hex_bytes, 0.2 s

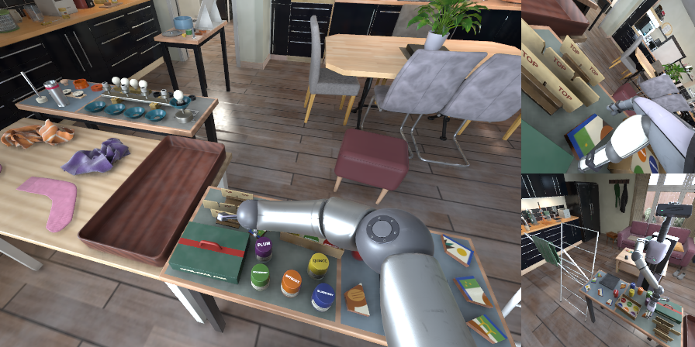R 1 619 397, 0 100 -1, 33 1 94, 81, tips 13 -9 103, 20 87 105, 5 88 105, -8 34 56. Base. Camera 1503, 0 71 70, 100 0 0

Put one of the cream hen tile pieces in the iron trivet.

8017FB805800800800000800800800800800800800800800800800800800800800
